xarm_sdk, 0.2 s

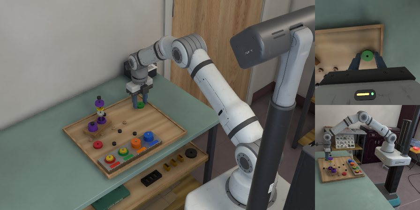R 730 -4 28, 0 0 -100, 8 -100 0, 43. Base. Camera -476 750 1161, 64 -45 -63, -57 -82 0
arm.set_servo_cartesian([730.5, -3.8, 28.4, -179.9, -0.3, 4.6])
arm.set_gripper_position(330)
base.move(0.0, 0.0, 0.0)

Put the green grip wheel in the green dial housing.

arm.set_servo_cartesian([730.3, -3.8, 28.2, -179.9, -0.4, 4.6])
arm.set_gripper_position(225)
